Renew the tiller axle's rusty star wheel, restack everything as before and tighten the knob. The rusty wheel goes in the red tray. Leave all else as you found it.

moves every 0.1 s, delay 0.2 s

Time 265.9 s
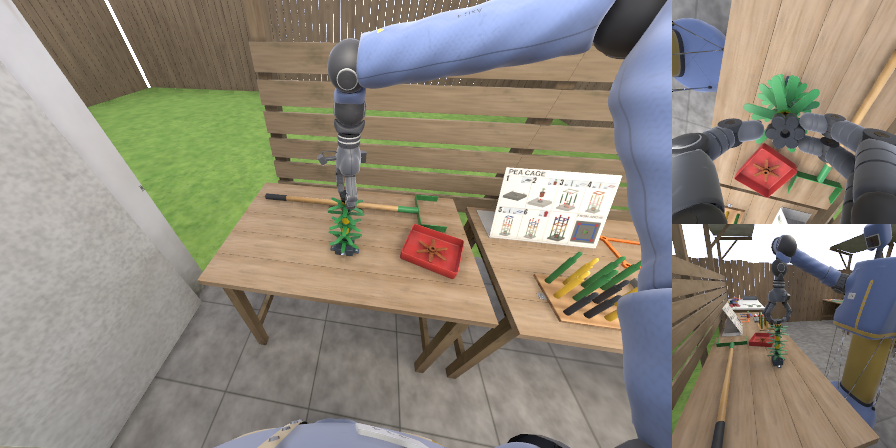C543 R507607395500600501487499599040t500464660i515527660m485528660e603496351 E501543

Ri500499500
R498499499
R497499499i500498500
hold
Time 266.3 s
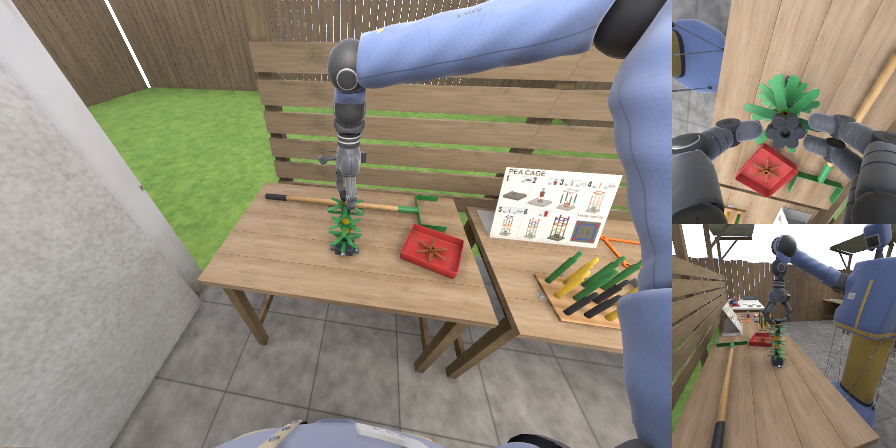C543 R507607395500600500488500599051t500463660i515537661m485535661e603496351 E501543

hold
hold
R499499499500479500500t500497504i500503505m500503505
R499499499500458500500e497492497
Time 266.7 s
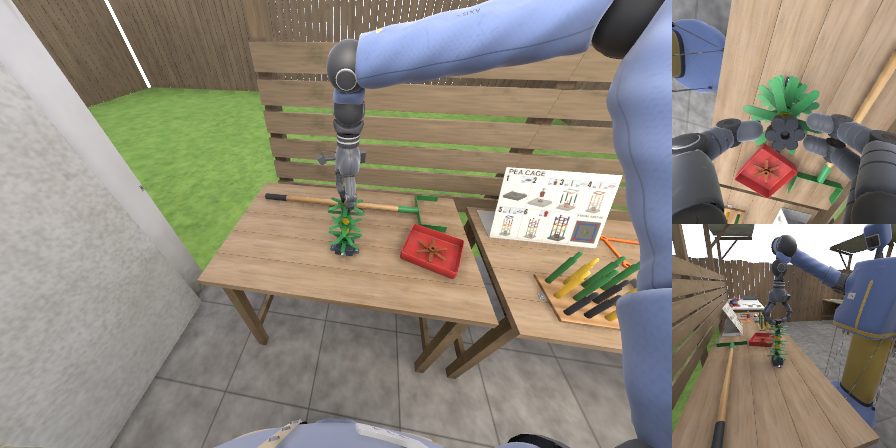C543 R507607395500600500488500599049t500463660i515535661m485535661e603496351 E501543

R499499499500449500500
R499498499500450500500e497489496
R500498499500450500500
R500499500500449500500e496488495
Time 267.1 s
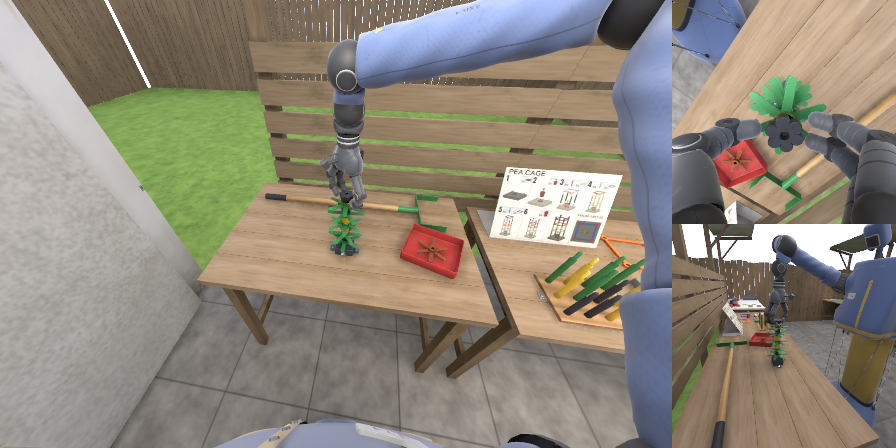C543 R507607395500600500442500582055t500460664i515539666m485538666e602493350 E501543

R500499500500449500500
R499498499500450500500e495488495
R499499499500449500500t500500501
R499498500500450500500e494488495
